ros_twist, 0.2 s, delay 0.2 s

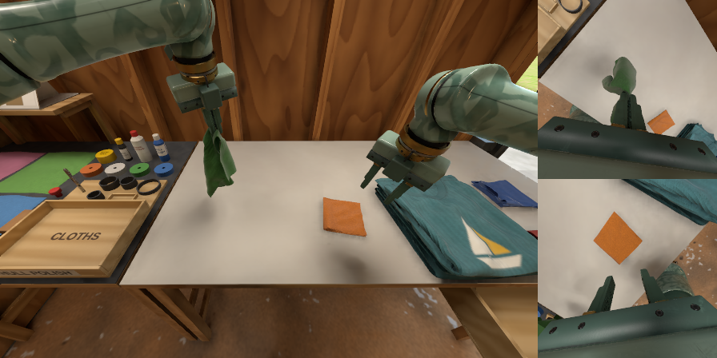R 483 -239 1024, 19 7 -98, -69 -70 -18, 46. L 585 121 1122, 26 1 -97, 49 -86 13, 3. Base. Head 0 40. Camera 180 0 1312, 76 0 -65, 0 -100 0

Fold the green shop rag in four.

right_twist: {linear: {x: 0.009, y: 0.053, z: 0.016}, angular: {x: 0.27, y: -0.18, z: -0.59}}
right_gripper: {position: 0.046}
left_twist: {linear: {x: 0.014, y: -0.022, z: 0.004}, angular: {x: 0.00, y: 0.03, z: 0.02}}
left_gripper: {position: 0.005}
cmd_vel: {linear: {x: 0.000, y: 0.000}, angular: {z: 0.00}}
head: {pan: 0.00, tilt: 0.00}
